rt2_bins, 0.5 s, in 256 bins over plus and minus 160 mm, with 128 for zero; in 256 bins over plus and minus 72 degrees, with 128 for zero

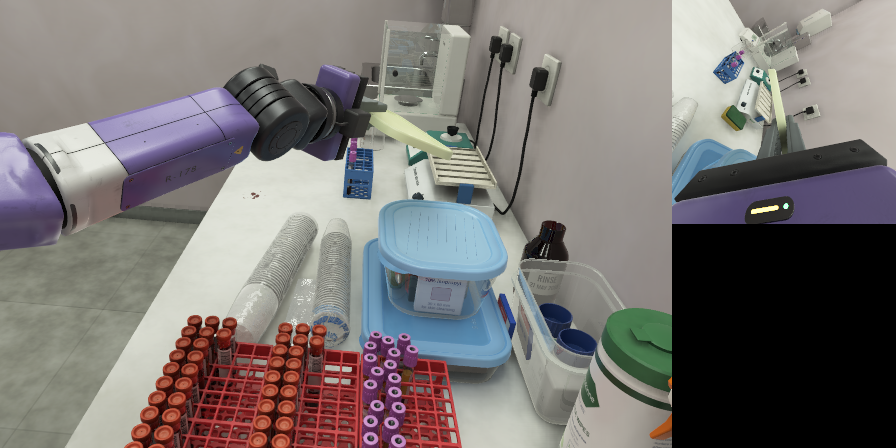R 709 161 293, 48 86 -20, 23 10 97, 10. Camera 681 -600 510, -2 88 -47, 100 6 6

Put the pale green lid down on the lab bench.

0 57 186 109 133 114 132 255
